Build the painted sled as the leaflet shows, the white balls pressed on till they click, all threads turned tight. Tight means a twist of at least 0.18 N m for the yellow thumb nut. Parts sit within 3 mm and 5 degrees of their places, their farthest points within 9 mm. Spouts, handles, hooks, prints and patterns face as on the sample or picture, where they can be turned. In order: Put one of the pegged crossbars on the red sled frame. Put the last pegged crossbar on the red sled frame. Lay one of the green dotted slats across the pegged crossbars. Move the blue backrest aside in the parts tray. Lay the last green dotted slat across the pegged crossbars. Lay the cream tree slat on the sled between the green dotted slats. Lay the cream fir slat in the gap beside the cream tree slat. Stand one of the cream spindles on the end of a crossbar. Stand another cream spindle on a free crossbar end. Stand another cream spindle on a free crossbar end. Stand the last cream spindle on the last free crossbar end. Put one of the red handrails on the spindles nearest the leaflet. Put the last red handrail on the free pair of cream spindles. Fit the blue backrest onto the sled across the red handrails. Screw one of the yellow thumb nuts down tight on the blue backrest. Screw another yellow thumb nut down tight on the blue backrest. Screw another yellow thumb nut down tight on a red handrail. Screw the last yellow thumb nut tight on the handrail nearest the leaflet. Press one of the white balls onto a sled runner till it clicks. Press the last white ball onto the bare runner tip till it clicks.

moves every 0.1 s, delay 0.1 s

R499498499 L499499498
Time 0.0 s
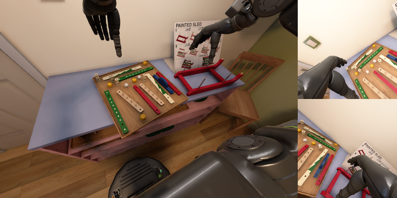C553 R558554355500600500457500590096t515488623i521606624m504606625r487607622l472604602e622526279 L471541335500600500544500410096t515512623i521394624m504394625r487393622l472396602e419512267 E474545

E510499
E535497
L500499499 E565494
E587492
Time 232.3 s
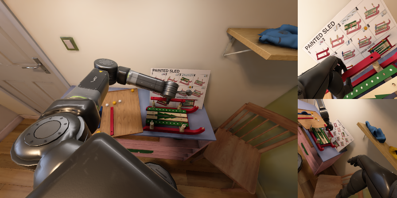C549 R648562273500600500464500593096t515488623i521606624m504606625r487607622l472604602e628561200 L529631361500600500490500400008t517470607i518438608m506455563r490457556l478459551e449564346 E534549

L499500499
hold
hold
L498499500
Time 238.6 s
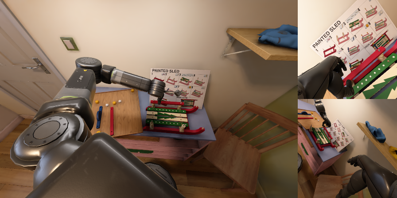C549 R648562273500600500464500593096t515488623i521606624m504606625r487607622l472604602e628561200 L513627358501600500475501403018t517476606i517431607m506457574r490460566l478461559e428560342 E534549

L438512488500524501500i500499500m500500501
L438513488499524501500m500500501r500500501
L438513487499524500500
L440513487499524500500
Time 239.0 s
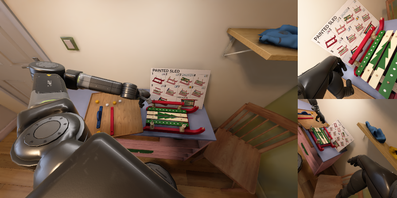C549 R648562273500600500464500593096t515488623i521606624m504606625r487607622l472604602e628561200 L487631353500600500445500417016t517475606i517431607m506457574r490459566l479461559e399557325 E534549

L444512488500523500500
L454510491500519499500
Re500500501 L461508493500516500500e486482474
L465507494500514500500
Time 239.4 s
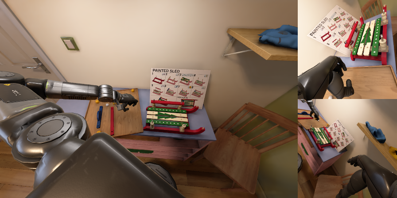C549 R648562273500600500464500593096t515488623i521606624m504606625r487607622l472604602e629561201 L465636348500600499422500438016t517475606i517431607m506457574r490460566l479461559e383551304 E534549

L468508495500513500500
L471508495500511500500
L471507495500510501500
L471507494500510500500
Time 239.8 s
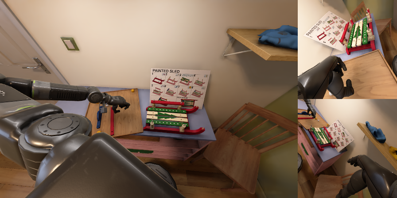C549 R648562273500600500464500593096t515488623i521606624m504606625r487607622l472604602e629561201 L451640345500600499412500453017t517475606i517431607m506457574r490460566l479461559e380545298 E534549

L466511493500512500500
L459517492500514500500
L464521493500512500500
L476523495500509499500
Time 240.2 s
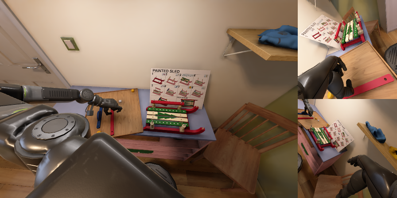C549 R648562273500600500464500593096t515488623i521606624m504606625r487607622l472604602e629561201 L436645342500600500405500467017t517475606i517431607m506457574r490460566l479461559e377547291 E534549

L489520497
L497514499
L500508500
L501504500
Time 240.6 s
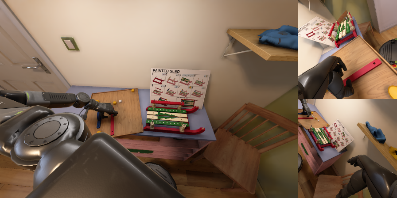C549 R648562273500600500464500593096t515488623i521606624m504606625r487607622l472604602e629561201 L430653341501600499403501475017t517475606i517431607m506457574r490460566l479461559e377551291 E534549

hold
hold
hold
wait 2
L502500501
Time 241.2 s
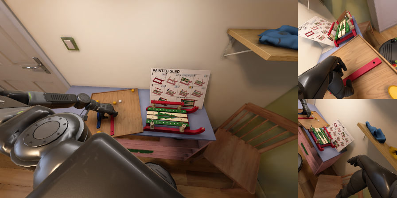C549 R648562273500600500464500593096t515488623i521606624m504606625r487607622l472604602e629561201 L430655341501600500403500475017t517475606i517431607m506457574r490460566l479461559e377552292 E534549

hold
hold
hold
L501503500
L501508500500501501500
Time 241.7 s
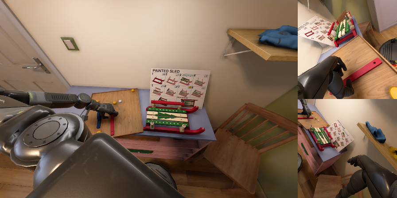C549 R648562273500600500464500593096t515488623i521606624m504606625r487607622l472604602e629561201 L430655341501600500403500475017t517475606i517431607m506457574r490460566l479461559e377552292 E534549

L501513501
L501514501
L501514501
L501514500
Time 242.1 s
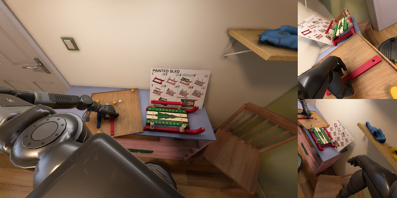C549 R648562273500600500464500593096t515488623i521606624m504606625r487607622l472604602e629561201 L430660341500600499403500476017t517475606i517431607m506457574r490460566l479461559e379554295 E534549

L500511500
L500508500
L500504500
hold
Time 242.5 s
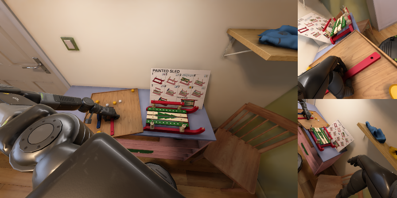C549 R648562273500600500464500593096t515488623i521606624m504606625r487607622l472604602e629561201 L430665341500600500403500476017t517475606i517431607m506457574r490460566l479461559e380556298 E534549

Li500500501
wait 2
L500501500t500495500i500504501
hold
Li500504501
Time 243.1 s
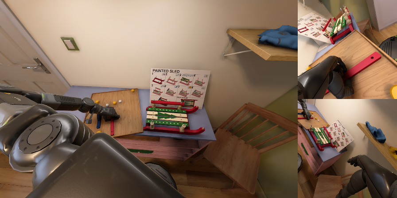C549 R648562273500600500464500593096t515488623i521606624m504606625r487607622l472604602e629561201 L431665341500600500403500476014t517473606i517433607m506457574r490460566l479461559e380556299 E534549

L499500499500500500500i501504501
Lt501498500i501504501
Li501505500
Lt500501499i499501499
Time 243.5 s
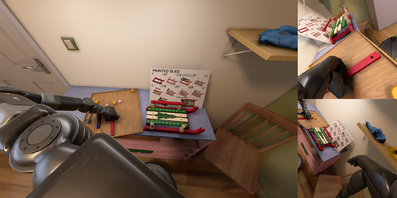C549 R648562273500600500464500593096t515488623i521606624m504606625r487607622l472604602e629561201 L431665341500600500403500476009t517470607i518437608m506457574r490460566l479461559e380556298 E534549

Lt500498498i500502498m500500498r500500498l500500498
Lt500495498i500504498m500500497r500500497
Lm500500497l500500497
L500501500t501495499i501506499m500500497r500500497
Lm500500497r500500497l501500498
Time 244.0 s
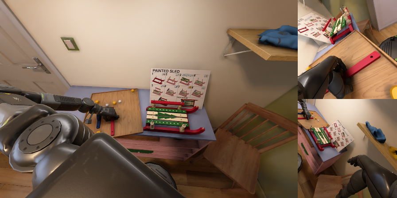C549 R648562273500600500464500593096t515488623i521606624m504606625r487607622l472604602e629561201 L430665341500600500403500476008t517470606i518437607m506457571r490460564l479461557e380556298 E534549

Lt500495498m500500497r500500497l501499498
L500501500500500500500i501506498m500500497r500500497l501499498
hold
Lm500500497r500500497l500500498
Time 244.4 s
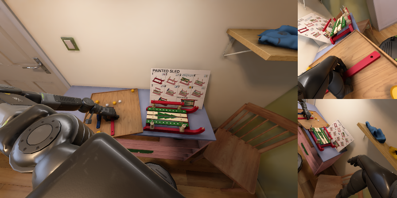C549 R648562273500600500464500593096t515488623i521606624m504606625r487607622l472604602e629561201 L430665341500600500403500476008t518470606i518438607m506457568r490460560l479460555e380557299 E534549

L501500500
L507493498500503500500m500500497r500499498l500500498
L516485496500507500500
L531477494500514500500
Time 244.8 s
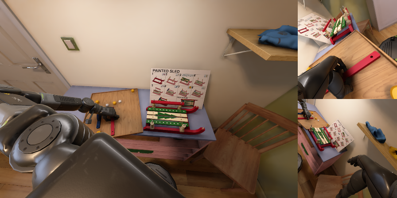C549 R648562273500600500464500593096t515488623i521606624m504606625r487607622l472604602e629561201 L431664341500600500403500477008t518469606i518437608m506457565r491460558l479460553e380556298 E534549

L543473491500521500500m500499499r499499499l500499499
L552471489500527500500
L556471487500531501500
L557472487500533501500m500499500r500499499l500499499
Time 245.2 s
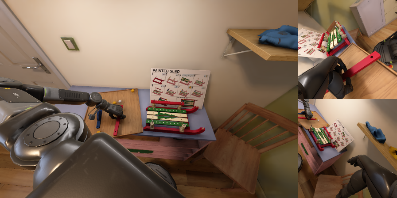C549 R648562273500600500464500593096t515488623i521606624m504606625r487607622l472604602e629561201 L448654337501600500400501505008t517469606i518437608m506456563r490459557l479459551e382553303 E534549

L555473488500534500500
L553473489499534500500
L552474488499534500500
L552475488499534500500
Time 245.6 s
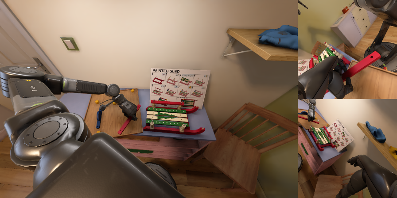C549 R648562273500600500464500593096t515488623i521606624m504606625r487607622l472604602e629561201 L470642332500600500414500551008t517469606i518437608m506455563r490458556l478458551e392555318 E534549

L552475488500533499500e553497543
L553474488500534499500
L553474488500534500500
L556474487499533500500
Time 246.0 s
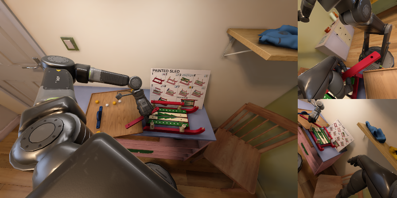C549 R648562273500600500464500593096t515488623i521606624m504606625r487607622l472604602e628561200 L492632327500600500449500586008t517469606i518437608m506455563r490458556l478458551e413555336 E534549

L558475486500532500500e580493524
L559482486500529500500e582493516
L555491486500525499500
L538507490500516499500
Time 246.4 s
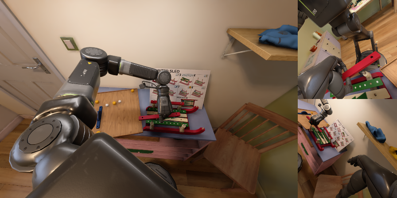C549 R648562273500600500464500593096t515488623i521606624m504606625r487607622l472604602e628561200 L516622322499600500493500600008t517469606i518437608m506455563r490458556l478458551e445552346 E534549

L519519494500508499500
L505520498500503500500
L499513500
L498507500
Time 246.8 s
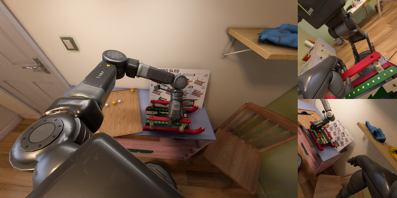C549 R647562273500600500464500593096t515488623i521606624m504606625r487607622l472604602e628561201 L527627319500600499509501600008t517469606i518437608m506455563r490458556l478458551e460556347 E534549

L499503500
hold
hold
hold
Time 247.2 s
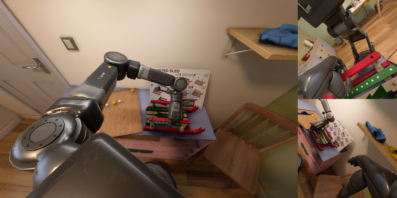C549 R648562273500600500464500593096t515488623i521606624m504606625r487607622l472604602e628561201 L527630320500600500509500600008t517469606i518437608m506455563r490458556l478458551e461558347 E534549

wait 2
L498500499
L497499499
hold
L498499500
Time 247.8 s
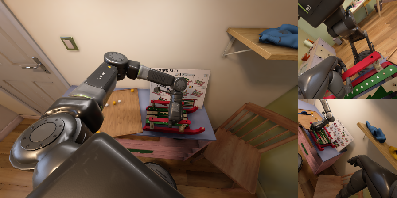C549 R648562273500600500464500593096t515488623i521606624m504606625r487607622l472604602e628561201 L527630319500600500509500600008t517469606i518437608m506455563r490458556l478458551e460558347 E534549

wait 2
L497501500
L497503499500500501500
L497503499
hold
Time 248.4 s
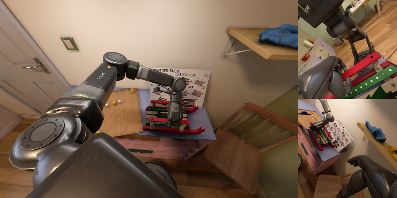C549 R648562273500600500464500593096t515488623i521606624m504606625r487607622l472604602e628561201 L526630319499600500509500600008t517469606i518437608m506455563r490458556l478458551e460558347 E534549

L499500500
hold
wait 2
L498500499
hold
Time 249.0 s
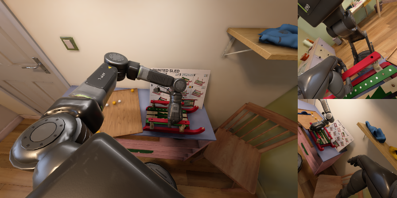C549 R648562273500600500464500593096t515488623i521606624m504606625r487607622l472604602e628561201 L526631319499600500509500600008t517469606i518437608m506455563r490458556l478458551e461558346 E534549

L499501499
L499501500
L499502500e503497500
L499502500e502497500
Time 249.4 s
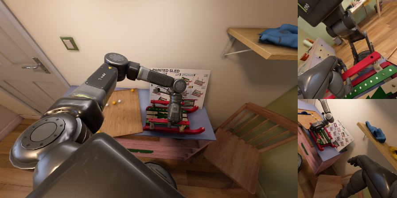C549 R648562273500600500464500593096t515488623i521606624m504606625r487607622l472604602e628561201 L526632319499600500509500600008t517469606i518437608m506455563r490458556l478458551e461559346 E534549

L499501500e501499500
L498502499e501501500
Le501503499
hold
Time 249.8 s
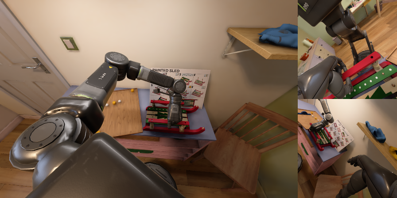C549 R648562273500600500464500593096t515488623i521606624m504606625r487607622l472604602e628561201 L526633319499600500509500600008t517469606i518437608m506455563r490458556l478458551e461558346 E534549

hold
hold
L499499500
L499499500
L499501501
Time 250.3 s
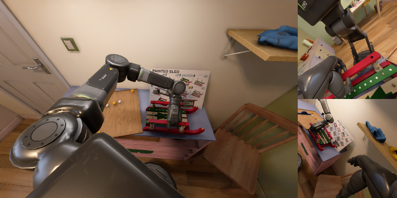C549 R648563273500600500464500593096t515488623i521606624m504606625r487607622l472604602e628561200 L526634319499600500509500600008t517469606i518437608m506455563r490458556l478458551e461560346 E534549

L499502501
L499502500
L499502500i501507496r500499500
L498502500
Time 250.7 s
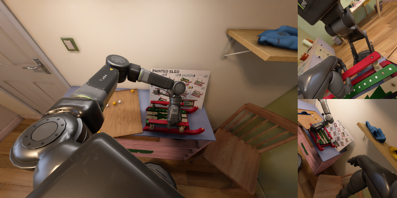C549 R648563273500600500464500593096t515488623i521606624m504606625r487607622l472604602e628561200 L526635319499600500509500600008t517469606i518437608m506455563r490458556l478458551e461561346 E534549

L498502500
L498502500
L499502500
hold
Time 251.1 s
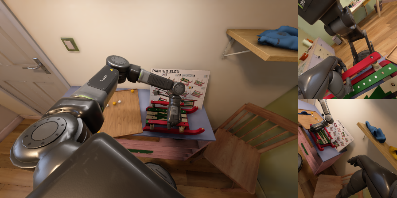C549 R648563273500600500464500593096t515488623i521606624m504606625r487607622l472604602e628561200 L526637320499600500509500600008t517469606i518437607m506455563r490457556l478458551e461561346 E534549

hold
hold
L499503499
L498508499
L498509500
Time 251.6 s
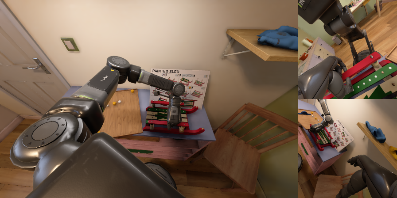C549 R648563273500600500464500593096t515488623i521606624m504606625r487607622l472604602e628561200 L526638320499600500509500600008t517469606i518437607m506455563r490457556l478458551e462562346 E534549

L499507500
L499504500
hold
hold
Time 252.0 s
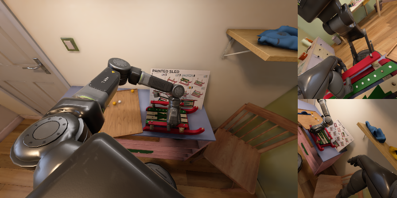C549 R648563273500600500464500593096t515488623i521606624m504606625r487607622l472604602e628561200 L526641320499600500509500600008t517469606i518437607m506455563r490457556l478458551e462564346 E534549

L499499500t500498499i501504498
Lt500500501i500501500
L499498500t500501500i500499500
L499497500t500502500i500498500
L498494500t500503500i500497500
L498491499t500503500i500497500
L499492499t499508500i499492500m500501504r500501504l500502503
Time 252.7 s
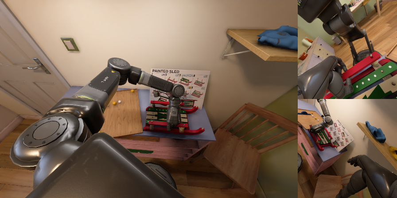C549 R648563273500600500464500593096t515488623i521606624m504606625r487607622l472604602e628561200 L526640320499600500509500600012t517471606i518435607m506455563r490457556l478458551e462563346 E534549

L499496500m500500506
Lm500500506r500502507l501502506e503495501
Lm500500506l500500504
Lm500501505r499499503l500500503
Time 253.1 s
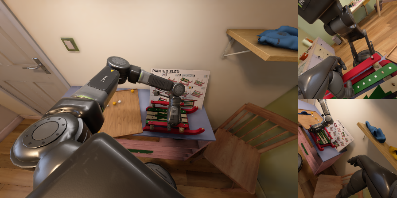C549 R648563273500600500464500593096t515488623i521606624m504606625r487607622l472604602e628561200 L526638320499600500509500600023t516479606i517428607m506455568r490458560l478460554e462561346 E534549

Lm500501504r500500502l500500502
Lt500500501i500499502m500501503
Lt501505508i500492510m499499512r500501501
Lt501516516i501480517m498486535r500501501
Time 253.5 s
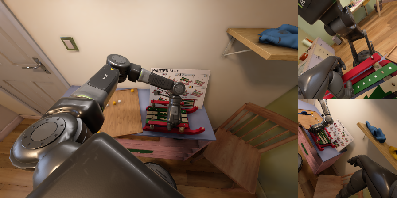C549 R648562273500600500464500593096t515488623i521606624m504606625r487607622l472604602e628561201 L526637319499600500509500600023t516479607i517427608m506457574r490459564l478460558e462560346 E534549

Lt502526516i504472514m499463547l500500501
Lt501527508i506477506m501442538r500500501
Lt498518501i506488500m501455518r500500501
Lt497508499m502459511
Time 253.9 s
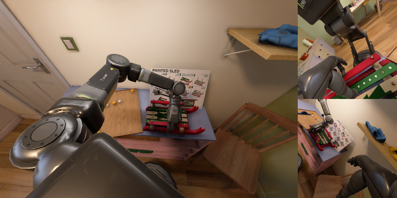C549 R648562273500600500464500593096t515488623i521606624m504606625r487607622l472604602e628561201 L527635320499600500509500600071t518504624i520398625m505438614r490460565l478460559e462560346 E534549

Lt497503500m501473501l501501501
Lt499501500m501490500
Lm500497500
hold
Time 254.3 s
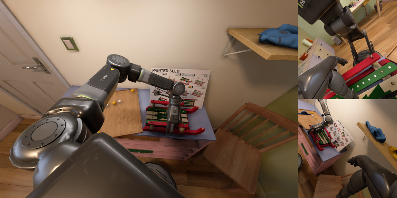C549 R648562273500600500464500593096t515488623i521606624m504606625r487607622l472604602e628561200 L526637319499600500509501600096t515512623i523394624m507392626r490460566l479461560e462560346 E534549

hold
L497487500t500496501i500507501m500505500
L493476501500498500500t500490501i500512501m500510500
L478469505500492500500t500489501i500514500m500511499
